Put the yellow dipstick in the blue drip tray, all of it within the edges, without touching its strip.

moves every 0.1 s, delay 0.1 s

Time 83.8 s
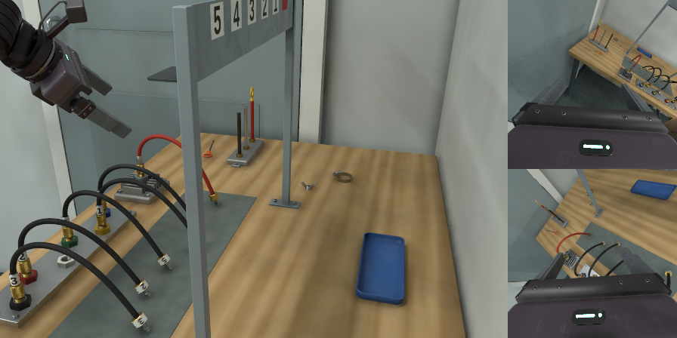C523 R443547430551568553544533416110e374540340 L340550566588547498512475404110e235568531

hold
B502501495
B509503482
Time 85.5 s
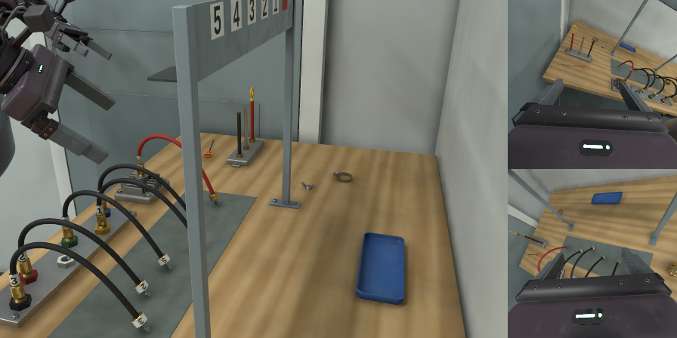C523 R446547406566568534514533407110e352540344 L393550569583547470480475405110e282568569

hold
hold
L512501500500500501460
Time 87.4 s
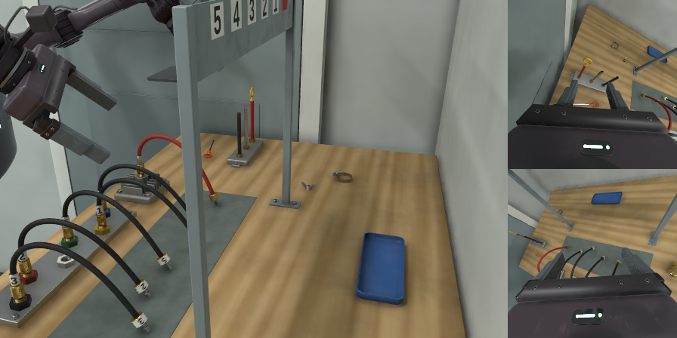C523 R446547407566568534514533407110e351541344 L479562571565572474491473404055e367535596

L522514497501499502500
L509507498
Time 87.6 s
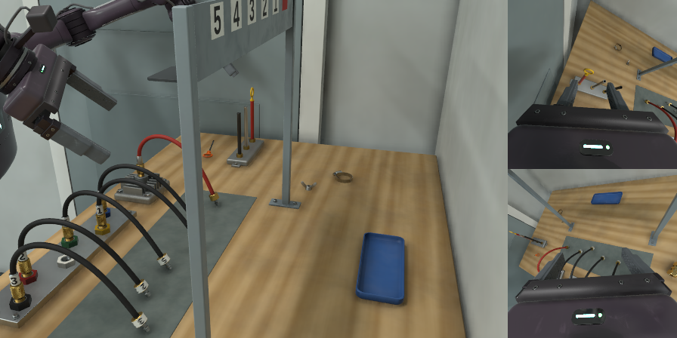C523 R447547406566568534514533407110e351541344 L486566571562574474492473404055e372535594

L502501499
hold
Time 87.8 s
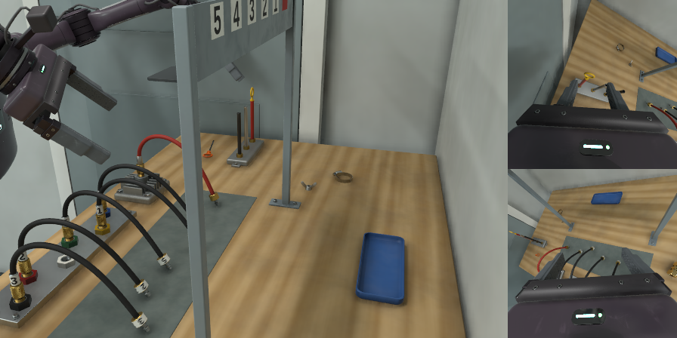C523 R446547406566568534514533407110e351541344 L488567570562574475492474404055e373535594

hold
hold
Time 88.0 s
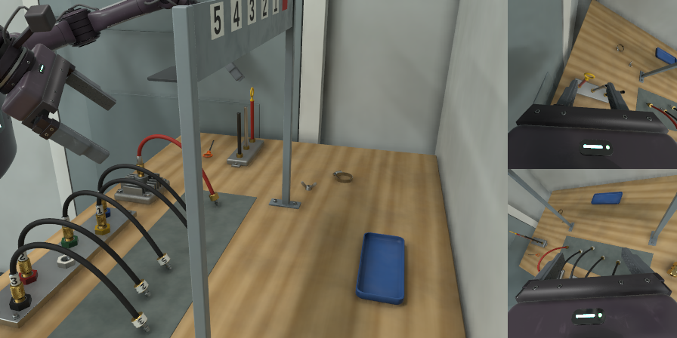C523 R446547406566568534514533407110e351541344 L488567570563574475492474404055e373535594

hold
L498498500
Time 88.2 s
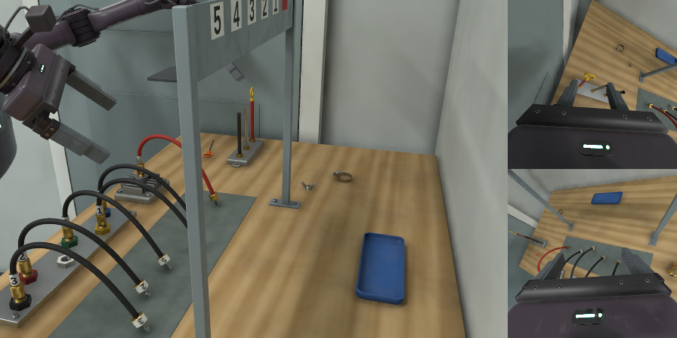C523 R446547406566568534514533407110e351541344 L488567570563574475492474404055e373535594

hold
hold
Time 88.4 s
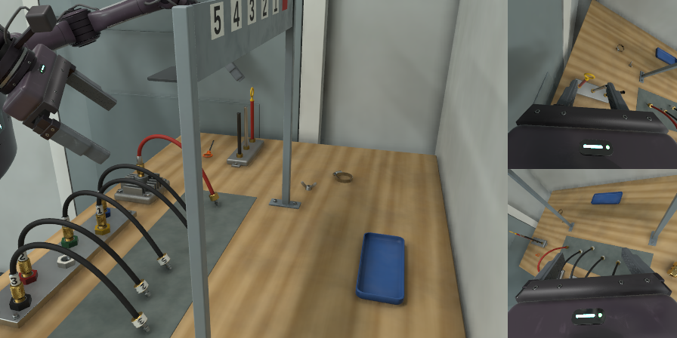C523 R446547406566568534514533407110e351541344 L488567570563574475492474404055e373535594

hold
L504506500
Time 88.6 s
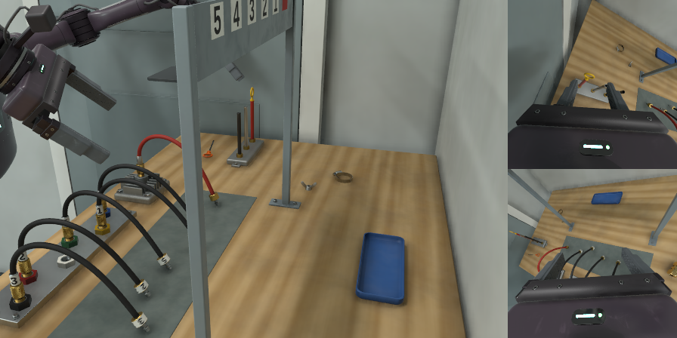C523 R446547406566568534514533407110e351541344 L488567570563574475492474404055e373535594

L510514499
L513518498501499501500
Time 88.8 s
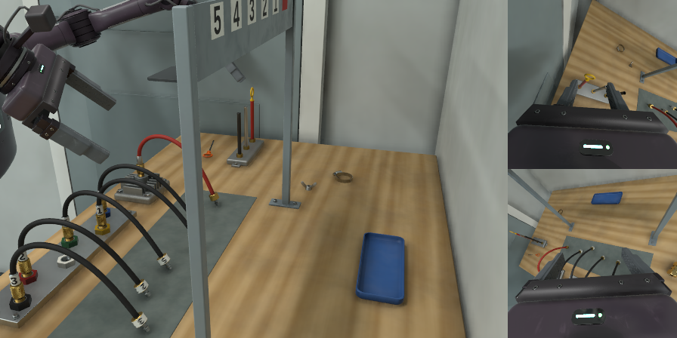C523 R446547406566568534514533407110e351541344 L490570570563574475492474404055e374536593

L513518497
L511514497
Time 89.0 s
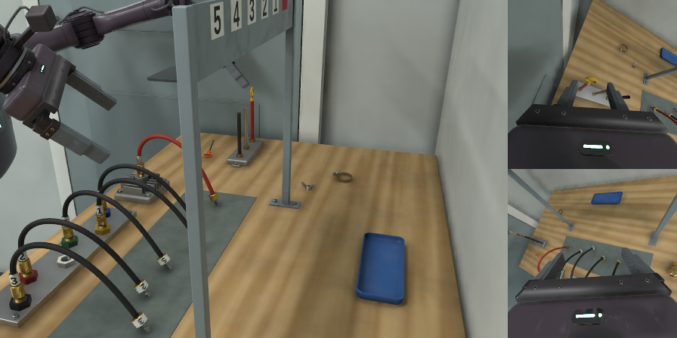C523 R447547407566568534514533407110e351541344 L493574569562575476493475403055e377537591

L508510497500500499460
L503505498500500499460
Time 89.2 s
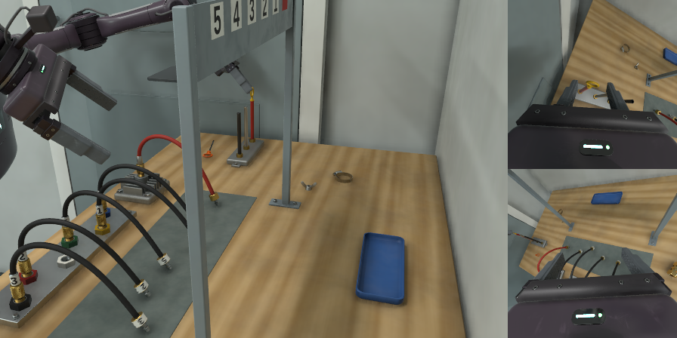C523 R447547406566568534514533407110e351541344 L496577569562574476493475404055e379538591

L500501500500500500460
L499499500500500500460
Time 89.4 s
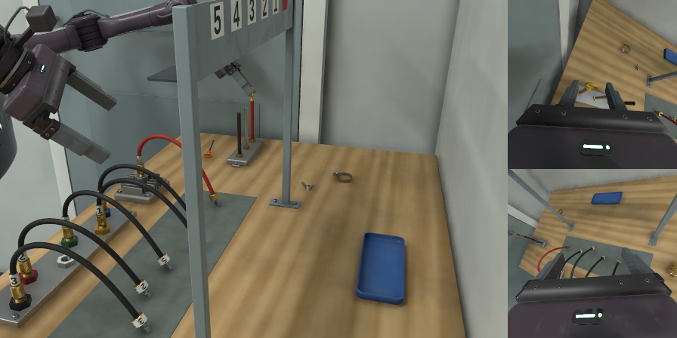C523 R446547406566568534514533407110e351541344 L496577569562574476493475403036e379538591

L499499500500500500464
hold
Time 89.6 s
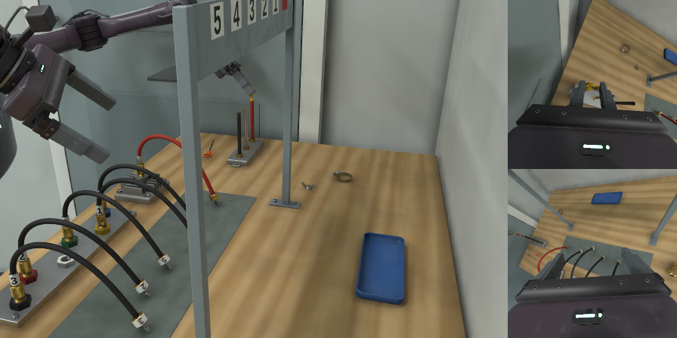C523 R446547406566568534514533407110e351541344 L496577569562574476493475403026e379538590

L499498500
L499492500
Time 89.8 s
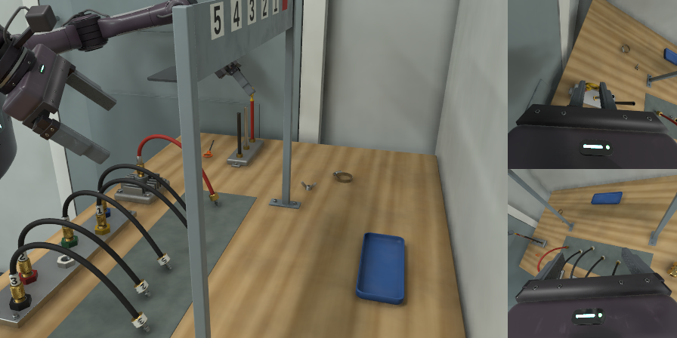C523 R446547406566568534514533407110e351541344 L496577569562574476493475404026e379538590

L498484500
L498473500
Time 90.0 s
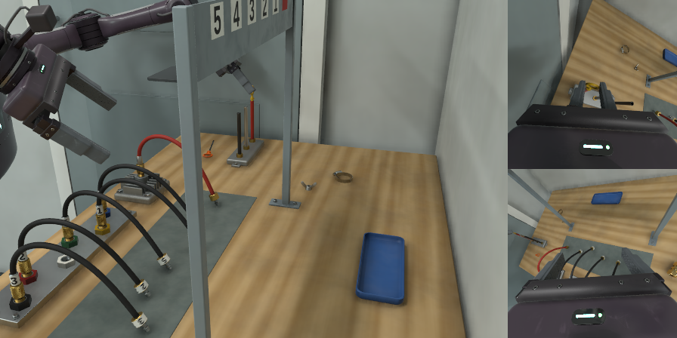C523 R447547407566568534514533407110e351541344 L496574569562574476493474404026e379537590

L499465500
L499458499
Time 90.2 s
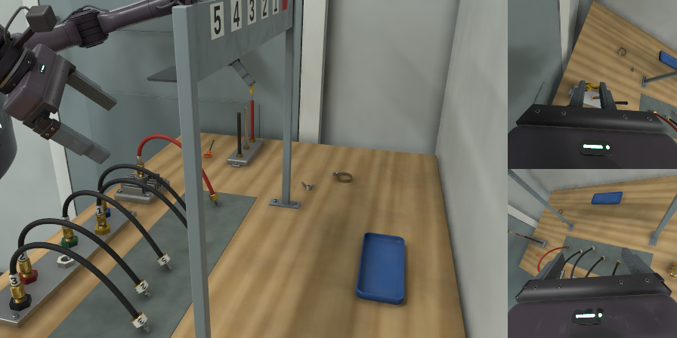C523 R446547407566568534514533407110e351541344 L496566569563574476493474404026e380533589

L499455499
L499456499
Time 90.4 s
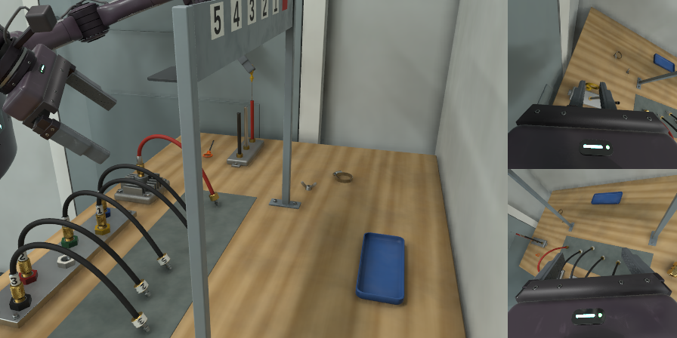C523 R446547406566568534514533407110e351541344 L496556569562574476493474404026e382528586

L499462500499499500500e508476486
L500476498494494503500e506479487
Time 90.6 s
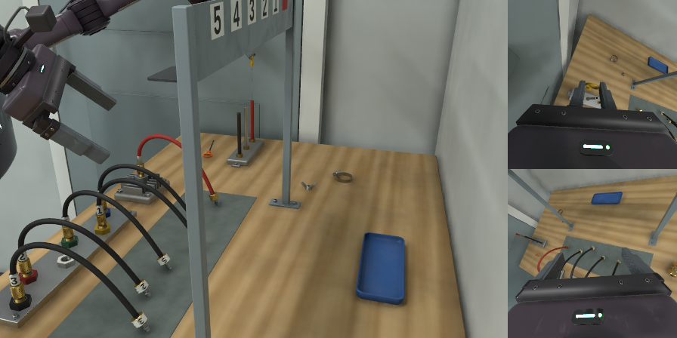C523 R446547406566568534514533407110e351541344 L496548568562574476494474404010e384523584

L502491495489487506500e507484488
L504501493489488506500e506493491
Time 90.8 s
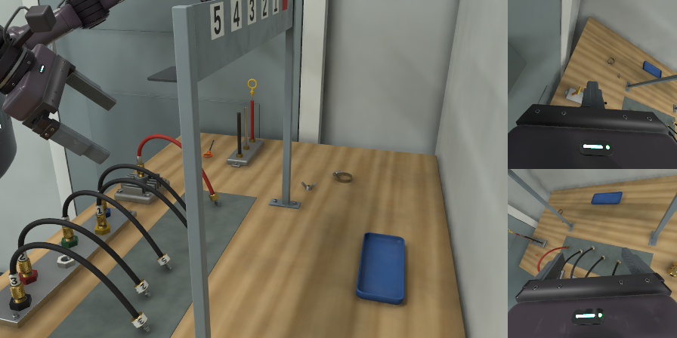C523 R446547406566568534514533407110e351541344 L496545567561575476504466406000e385520581

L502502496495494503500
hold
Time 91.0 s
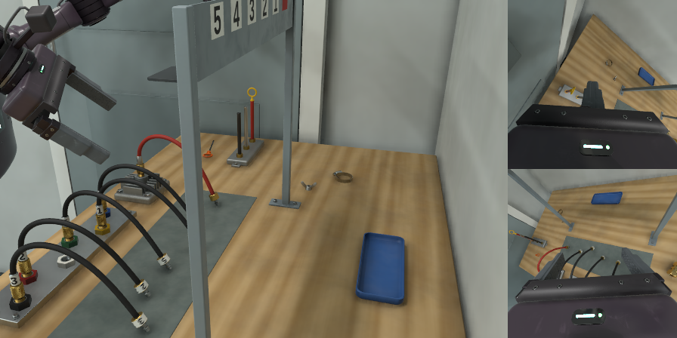C523 R447547406566568534514533407110e351541344 L497546566560576475510462408000e386519580

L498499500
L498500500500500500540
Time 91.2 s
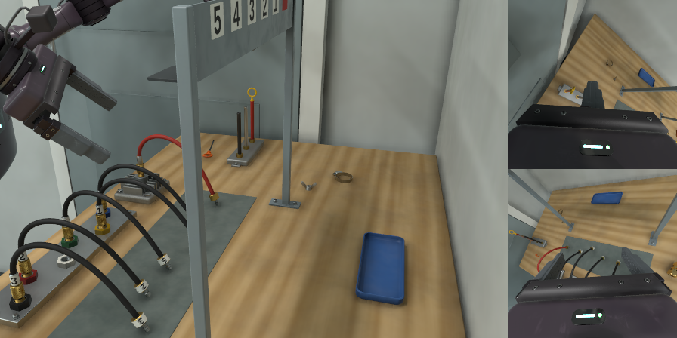C523 R446547406566568534514533407110e351541344 L497546566560576475510462408000e386519580

L496506502503503498540
L493515503507506496540
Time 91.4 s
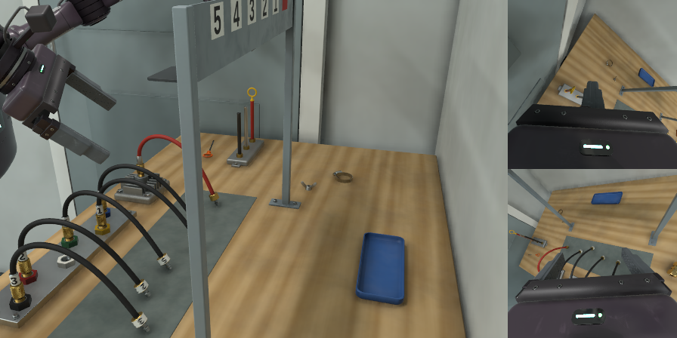C523 R446547406566568534514533407110e351541344 L497547566561576476508464407002e385520581

L490525505511509494540
L488532506514512492500
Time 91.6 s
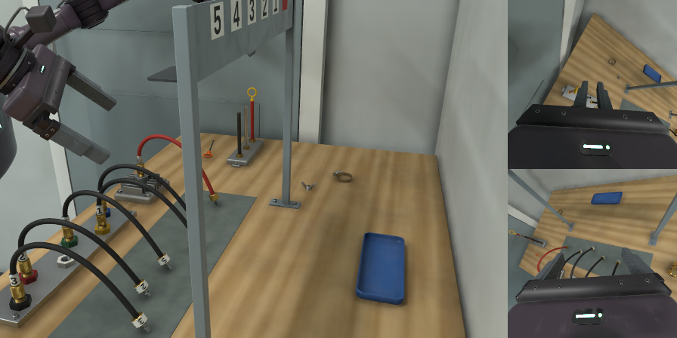C523 R447547406566568534514533407110e351541344 L495553567562575478501471404031e381523586

L487537506516514491500
L489537505516514491500
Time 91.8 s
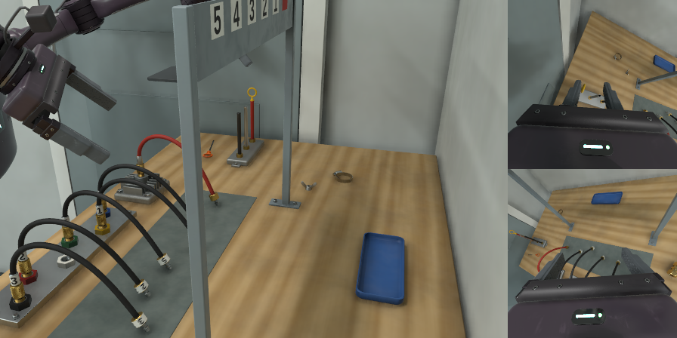C523 R446547406566568534514533407110e351541344 L492561569565573480489484402042e375528591

L492530503513511493500
L495521502509508495500
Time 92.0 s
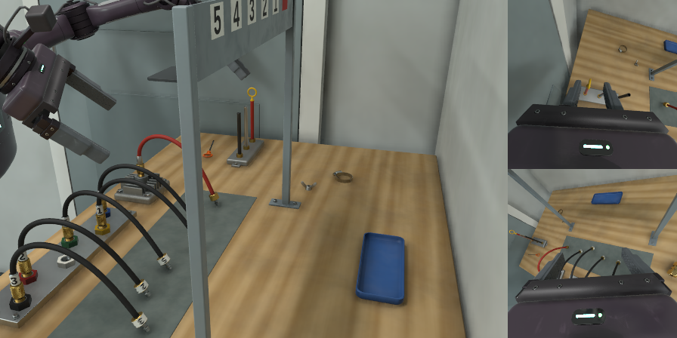C523 R446547407566568534514533407110e351541344 L491568570568571482479495402042e371532594

L497511501
L498503500501501499500
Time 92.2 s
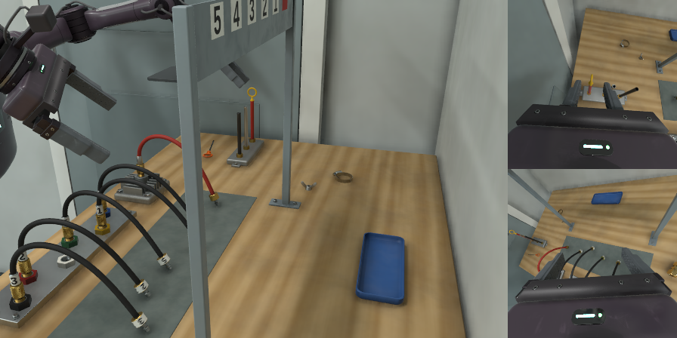C523 R446547407566568534514533407110e351541344 L490571570568571482476499403042e370533595

hold
hold
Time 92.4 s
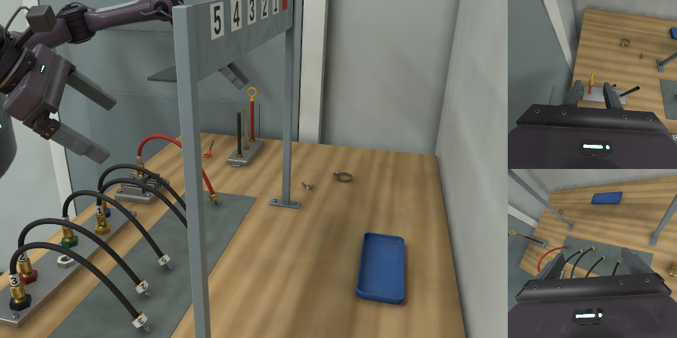C523 R446547406566568534514533407110e351541344 L490571570569570483475500403042e370533595

L506507499
L512514498
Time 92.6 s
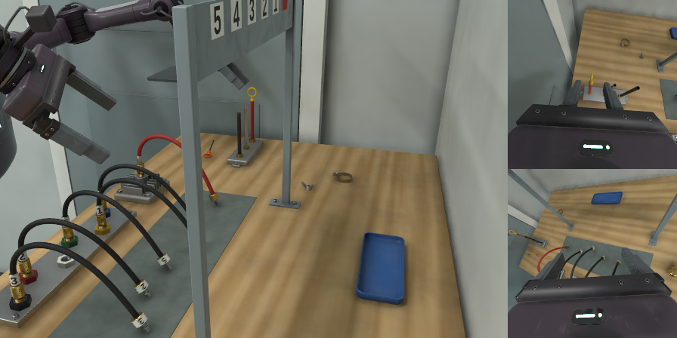C523 R446547406566568534514533407110e351540344 L491572570569570483476500403042e371534594

L512515498
L510510498500500500460
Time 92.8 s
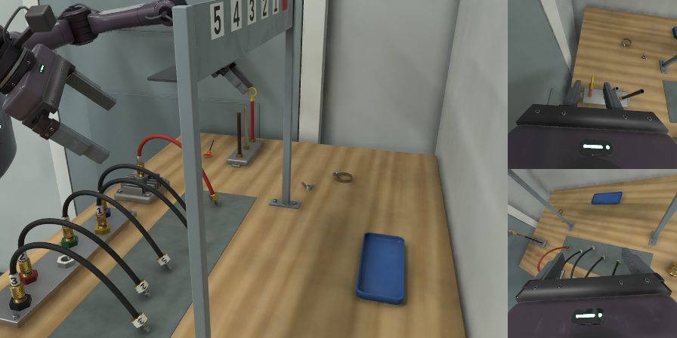C523 R447547406566568534514533407110e351540344 L495576569569571482475500403042e373535593

L504505499500500500460
L500501499500500500460
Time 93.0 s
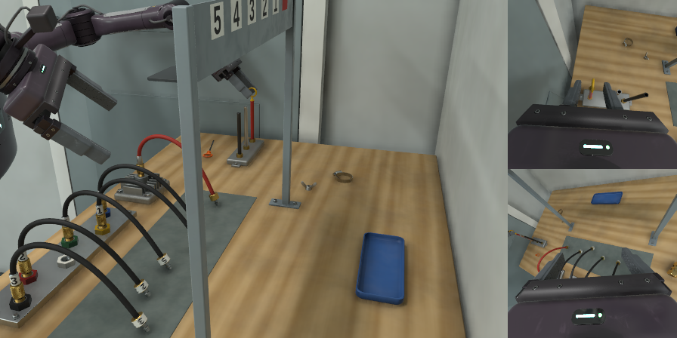C523 R447547406566568534514533407110e351541344 L496578569568571482475500403042e375535593

hold
hold
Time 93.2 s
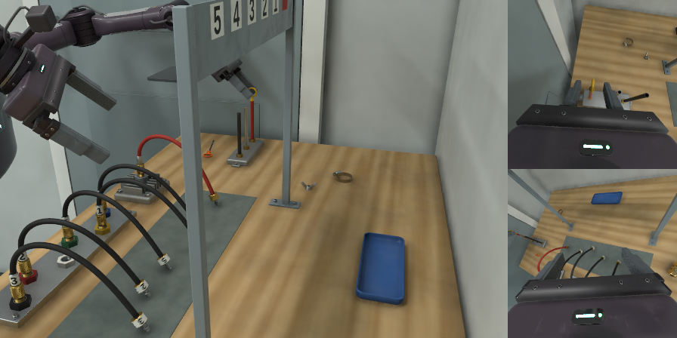C523 R446547406566568534514533407110e351541344 L496578569568571483475500403031e375535593

L499499500500500500469
hold
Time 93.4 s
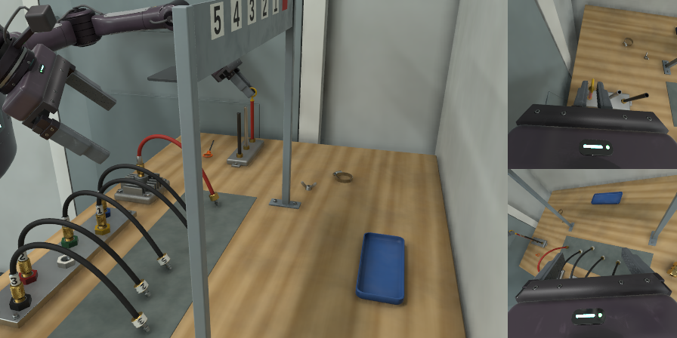C523 R446547406566568534514533407110e351541344 L496578569568571483476500403004e375535593

hold
L499498500
L499492500
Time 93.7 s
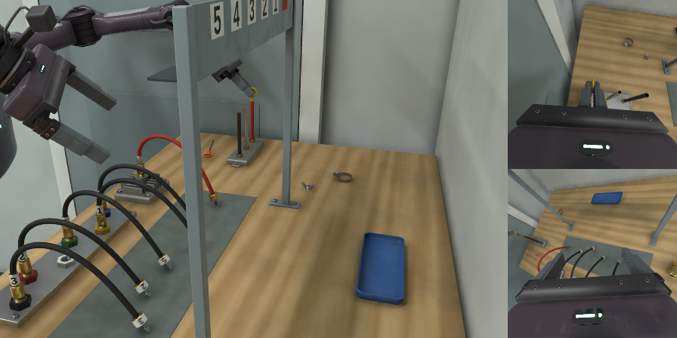C523 R446547406566568534514533407110e351541344 L496578569568571483476500403004e375535593

L499484500
L499474500
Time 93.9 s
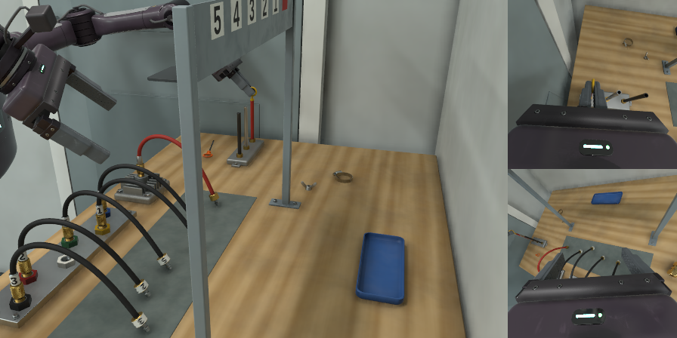C523 R446547407566568534514533407110e351541344 L496576569568571482475500403004e375534592

L499464500
L499458500e505479492
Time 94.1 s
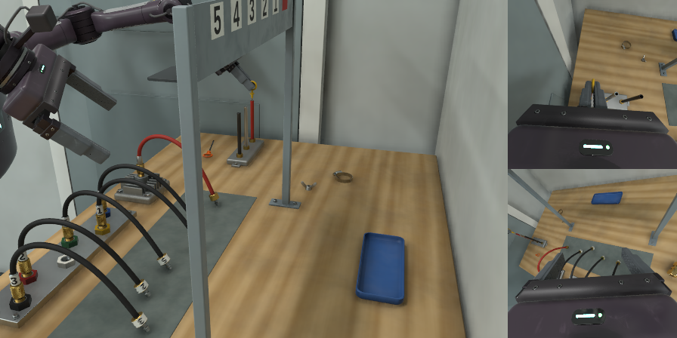C523 R446547407566568534514533407110e351541344 L496569569568571483476500403004e376531591

L499455500
L498456500
